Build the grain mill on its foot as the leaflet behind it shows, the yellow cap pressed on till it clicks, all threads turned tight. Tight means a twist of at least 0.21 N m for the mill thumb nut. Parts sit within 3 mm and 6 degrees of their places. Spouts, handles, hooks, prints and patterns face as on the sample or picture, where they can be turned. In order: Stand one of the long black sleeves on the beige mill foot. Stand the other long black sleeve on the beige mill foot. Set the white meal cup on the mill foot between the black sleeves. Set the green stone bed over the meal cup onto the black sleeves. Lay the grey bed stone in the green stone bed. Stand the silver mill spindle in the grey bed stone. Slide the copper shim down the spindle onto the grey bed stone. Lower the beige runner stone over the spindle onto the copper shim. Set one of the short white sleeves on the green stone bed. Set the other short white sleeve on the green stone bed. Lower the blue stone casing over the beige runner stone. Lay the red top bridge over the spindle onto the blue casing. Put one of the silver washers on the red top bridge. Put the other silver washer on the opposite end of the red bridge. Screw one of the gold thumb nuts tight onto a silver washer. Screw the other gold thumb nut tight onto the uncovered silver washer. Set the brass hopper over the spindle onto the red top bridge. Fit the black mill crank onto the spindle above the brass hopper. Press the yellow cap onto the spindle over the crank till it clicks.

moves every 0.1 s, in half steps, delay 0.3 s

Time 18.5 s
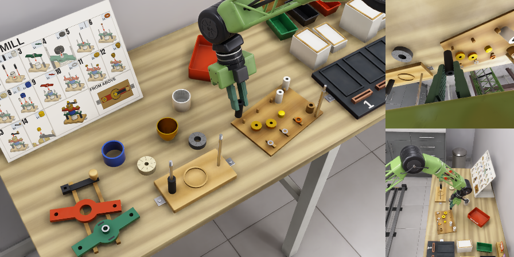C552 R531751464523591465583500555018e585617431

R473436428
R475436430
R475436430
R473442430
R475460434
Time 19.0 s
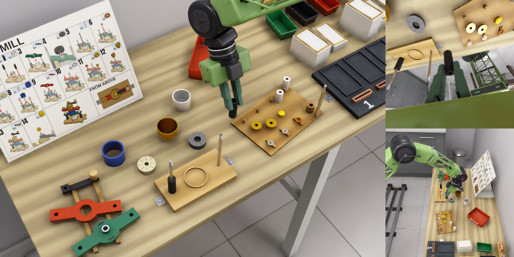C552 R524733447523591465583500555018e586604417

R478482443
R488510467
R495526486
R500520498
R500506500
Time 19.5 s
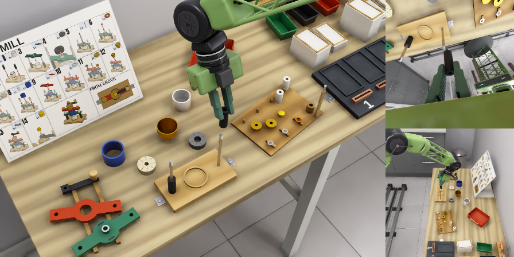C552 R517722430523591465583500555018e585599406

hold
hold
hold
hold
hold
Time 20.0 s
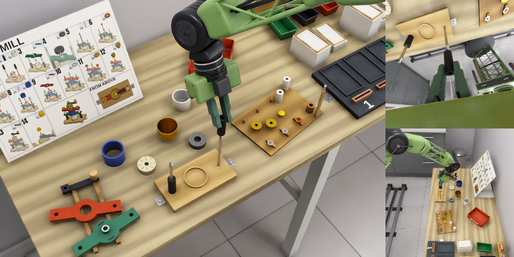C552 R517726429523591465583500555018e584600406

R500508500
R500514500
R500518502
R500520500
R500536500
R500552500
R500564500
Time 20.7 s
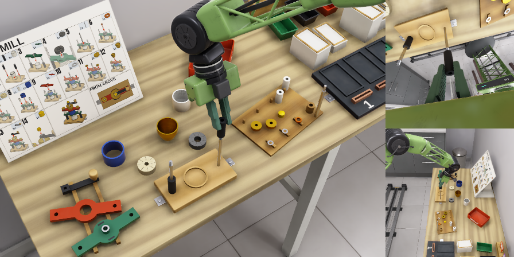C552 R517729429523591465583500555018e583602407

R500568500
R500570500
R500568500
R500562500
R500558500
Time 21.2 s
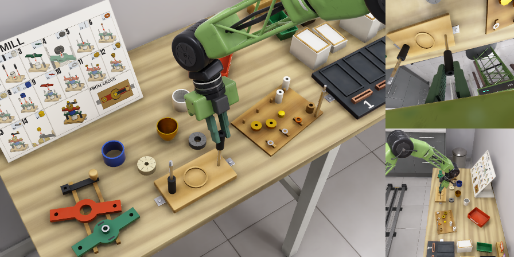C552 R517744429524590464583500555018e576610411

R500544500
R500526500
R500510500
hold
hold
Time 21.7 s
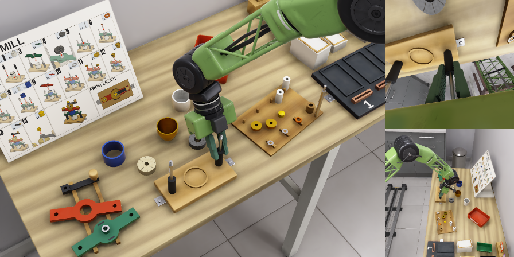C552 R517759429523590464583500555018e572618413

R500500500500500500511
hold
hold
hold
hold
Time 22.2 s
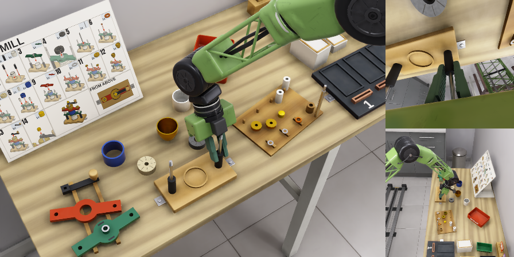C552 R517760429523591465583500555027e572618413

hold
R500484500
R500464502500500500504
R497442508504500504500
R489436521509500507509
R475452550515500509500
